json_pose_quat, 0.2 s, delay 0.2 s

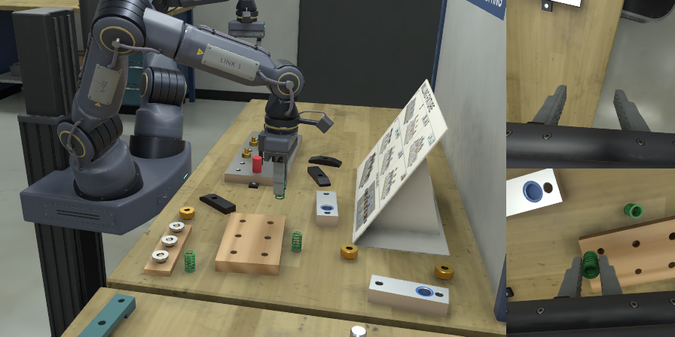R 498 -219 102, 0 0 -100, 0 -100 0, 20. L 241 459 223, -1 0 -100, -99 -15 1, 61. Base. Camera 695 -1230 559, -23 90 -38, 97 25 1
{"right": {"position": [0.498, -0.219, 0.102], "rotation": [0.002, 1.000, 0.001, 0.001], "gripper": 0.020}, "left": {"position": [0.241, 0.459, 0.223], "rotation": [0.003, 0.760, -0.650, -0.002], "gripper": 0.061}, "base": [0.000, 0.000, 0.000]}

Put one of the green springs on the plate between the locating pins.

{"right": {"position": [0.463, -0.104, 0.119], "rotation": [0.000, 1.000, 0.001, 0.000], "gripper": 0.011}, "left": {"rotation": [0.003, 0.760, -0.650, -0.001]}}
